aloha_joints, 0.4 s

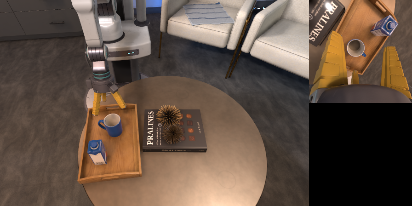R joints 2 46 131 -15 128, 450 -16 627, 30 -1 -95, 72 -65 24, 101. Torso joints 316. Camera 998 127 1258, -66 7 -75, 12 99 -1
[0.042, 0.805, 2.285, -0.257, 2.242, 1.00, 0.316]

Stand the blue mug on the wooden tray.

done
